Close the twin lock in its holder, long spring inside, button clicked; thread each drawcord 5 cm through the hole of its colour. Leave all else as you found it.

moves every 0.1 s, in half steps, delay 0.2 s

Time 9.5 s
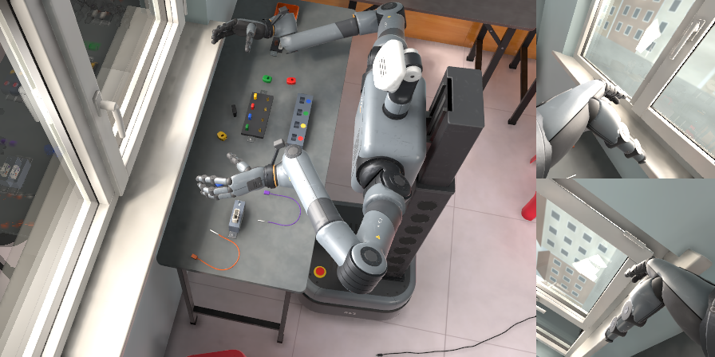C561 R484888591456488411411493544096t517487622i529606624m506607625r482607621e614885617 L478866460424534555562514577096t517513622i529394624m506393625r482393621e565831377

hold
B495500500
B482500500
B467500500
B455500500
B449500500
B450500500
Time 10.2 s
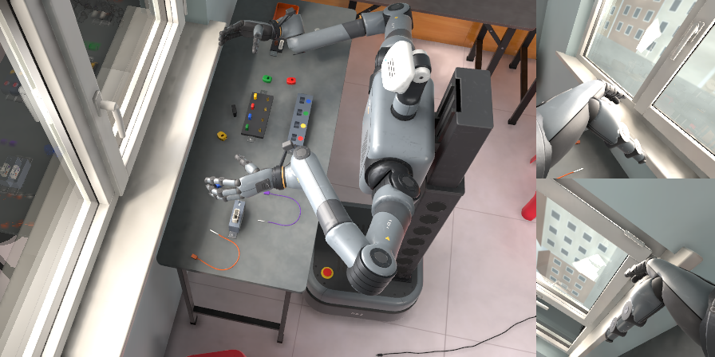C561 R499888589457488411411493544096t517487622i529606623m506607625r482607621e626885615 L493866458424534555562514577096t517513622i529394624m506393625r482393621e577831375

B459500500
B474500500
hold
hold
hold
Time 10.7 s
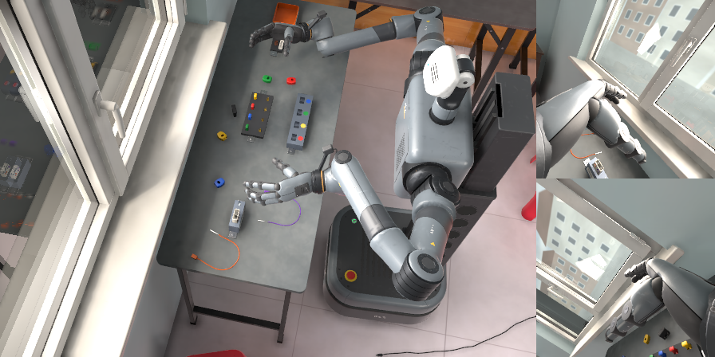C561 R515887587456488411411493545096t517487622i529606623m506607625r482607621e644885613 L509865456423534555562514577096t517513622i529394624m506393625r482393621e595831373

hold
hold
hold
hold
hold
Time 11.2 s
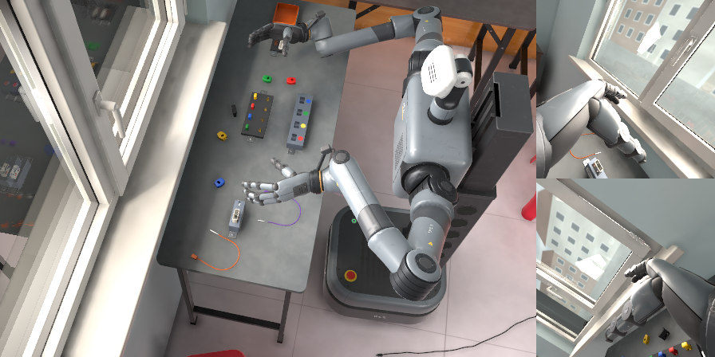C561 R514888587457488411411493544096t517487622i529606623m506607625r482607621e644885613 L508866456424534555562514577096t517513622i529394624m506393625r482393621e594831373

hold
hold
hold
L500500498
L497502494500498500500
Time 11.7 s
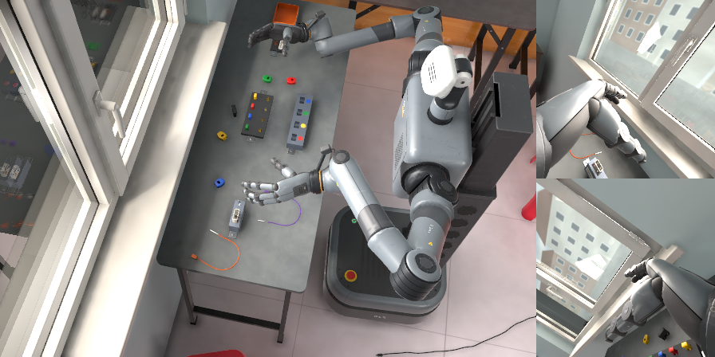C561 R514888587457488411411493544096t517487622i529606623m506607625r482607621e644885613 L508866456424534555562514577096t517513622i529394624m506393625r482393621e594831373

L497502490500496500500
L495502486500496498500
L494504483500494498500
L492504477500492498500
L491506473498490498500
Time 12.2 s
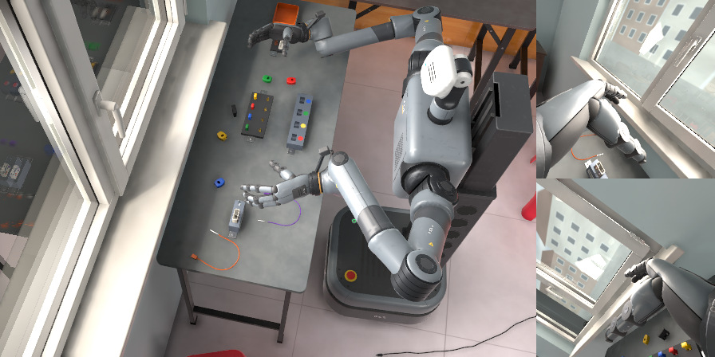C561 R514888587457488411411493544096t517487622i529606623m506607625r482607621e644885613 L507867454422535552559513579096t517513622i529394624m506393625r482393621e595832373

L491506469498488496500
L490508465500488496500
L488508461500488496500e512500497
L488510457502486496500e510498497
L489508453502484496500e510502499
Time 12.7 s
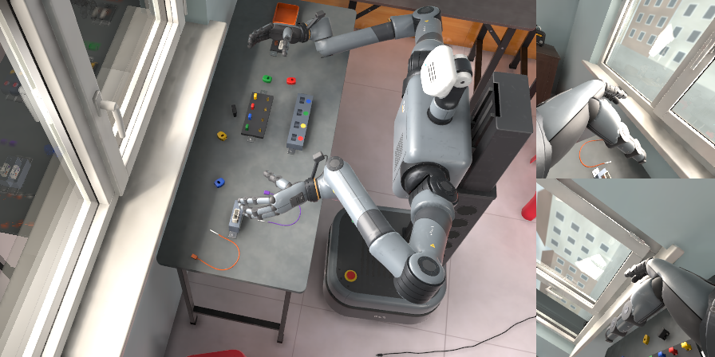C561 R514888587457488411411493544096t517487622i529606623m506607625r482607621e644885613 L504869444418538544551512585096t517513622i529394623m506393625r482393621e597832372

L491514451501482494500
L489512451501482492500
L489516449503482492500
L491518451505482491500
L493522450505480491500
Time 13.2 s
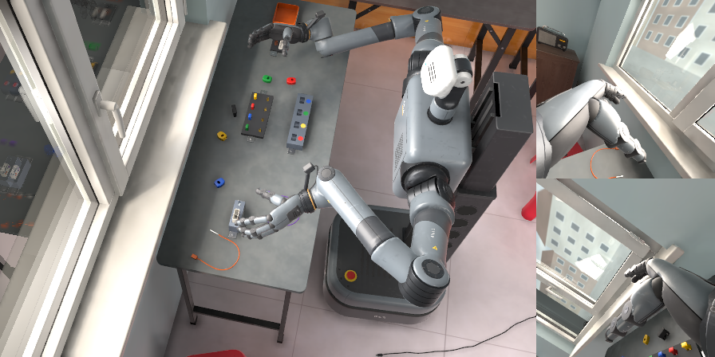C561 R514888587457488411411493544096t517487622i529606623m506607625r482607621e644885613 L501872431415542532538508592096t517513622i529394623m506393625r482393621e600834370

L493522452505480489500e499516490
L493526456507482489500
L493528454509482487500e499526490
L493536456509482485500e495524490
L496538466509484485500e489520495
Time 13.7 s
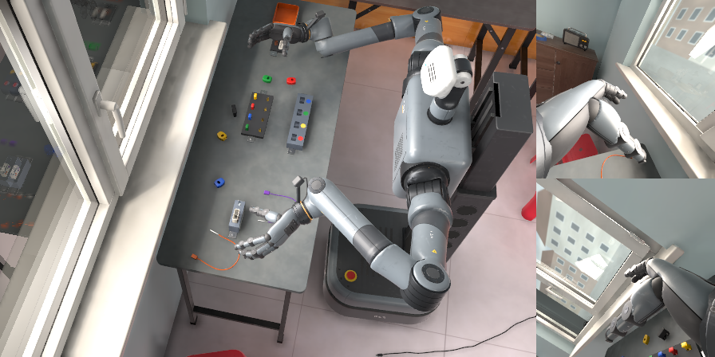C561 R514888587456488411411493544096t517487622i529606623m506607625r482607621e644885613 L499878418414548520523500597096t517513622i529394623m506393625r482393621e600838368

L497536474509484485500e487518495
L498536482506486483500e483518496
L499536486506490483500e482518500
L499538492506492483500e482516500
L502540496506492481500e478514502
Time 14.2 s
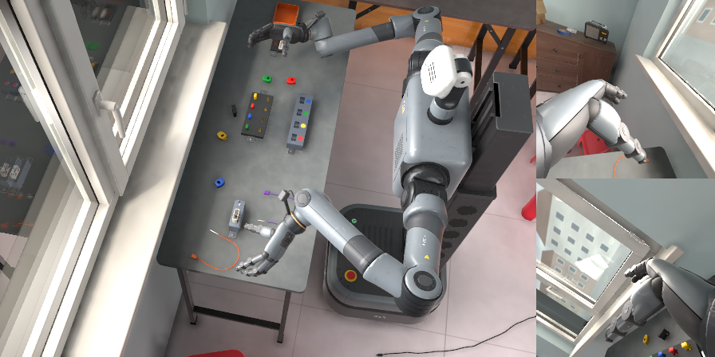C561 R514888587456488411411493544096t517487622i529606623m506607625r482607621e644885613 L498889411420558513509490599096t517513622i529394623m506393625r482393621e597843367

L500536502506492481500e472512505
L501536506504494481500e472508505
L501534508502496484500e473504507
L503532510500498484500e469502511
L503528510498498482500e469498511
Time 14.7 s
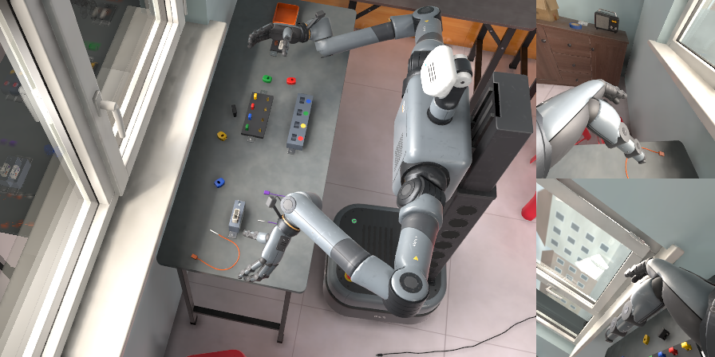C561 R514888587456488411411493544096t517487622i529606623m506607625r482607621e644885613 L499899412430570511501485599096t517513622i529394623m506393625r482393621e590846368

L503524510498498482500e471496511
L505520508496498484500e473490513
L505518508494498484500e475490511
L505516506494498484500e475488513
L506512501495498486500e477486514
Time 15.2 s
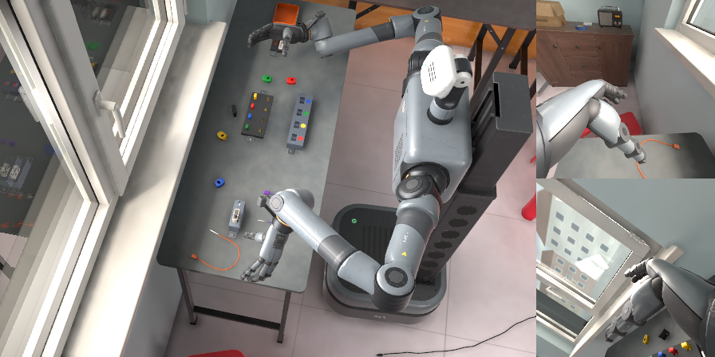C561 R514888587456488411411493544096t517487622i529606623m506607625r482607621e644885613 L500906414442581508496488599096t517513622i529394623m506393625r482393621e582844371

L506508499493498487500e479482514
L506506495491498489500e481482514
L506502495491498489500e483482514
L505500493491498491500e485480514
L505498489491496491500e489480511
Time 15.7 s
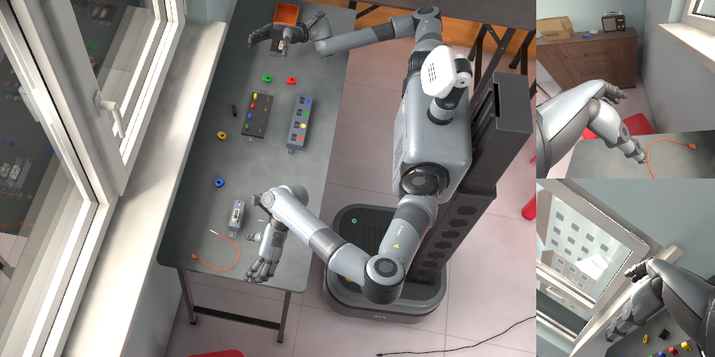C561 R514888587456488411411493544096t517487622i529606623m506607625r482607621e644885613 L502908413451587500493496600096t517513622i529394623m506393625r482393621e577840375

L505498489491496493500e489482511
L503496490493498493500e493480511
L503494490493498495500e495482509
L503494490493496495500e493488509
L505496489494496497500e495486509
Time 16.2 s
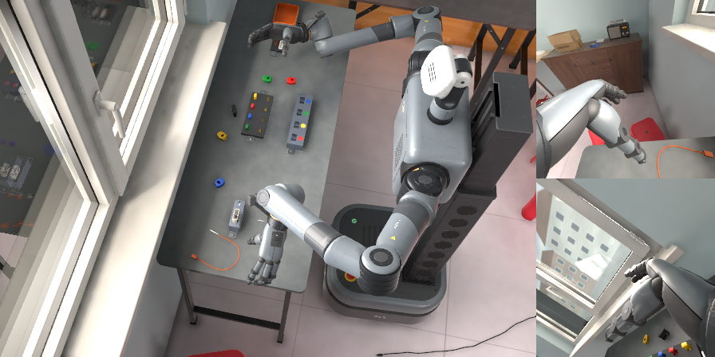C561 R514888587456488411411493544096t517487622i529606623m506607625r482607621e644885613 L503908411456590494491502600096t517513622i529394623m506393625r482393621e575835378

L503496492494498497500e497488506
L501494494e500490504
L501496494498498498500
hold
hold
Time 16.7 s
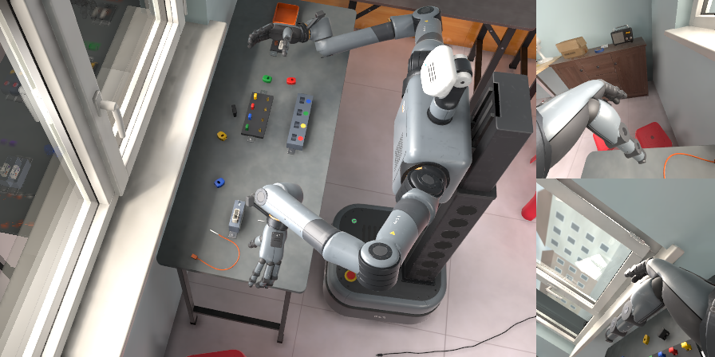C561 R514888587457488411411493544096t517487622i529606623m506607625r482607621e644885613 L504906408459591489488507599096t517513622i529394623m506393625r482393621e574832379

hold
Rm500498500
Rm500481499r501490501
Rm500456486r504458495
Ri500499500m500445464r505437468
Rm500459458r503450449
Rm500483470r501478455
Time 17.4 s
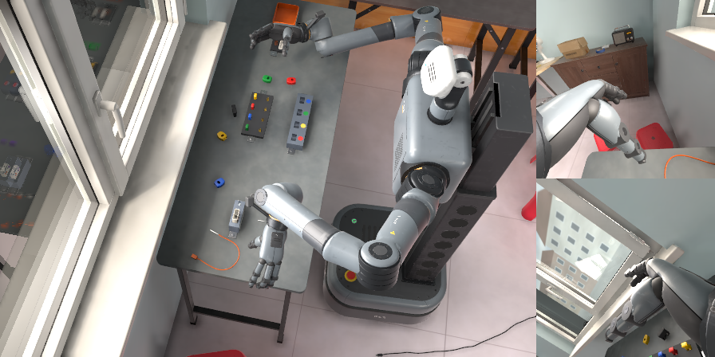C561 R514888587457488411411493544080t517487622i529605624m506561609r486562613e644885613 L504907408459591489488507599096t517513622i529394623m506393625r482393621e574832379

Rm500496487
Rm500499494r500500492
Ri500499501m500500495
R498504478506500495500t500506502i499489502 L511500489
R492510446515500488500t500511502i498484500 L525500473
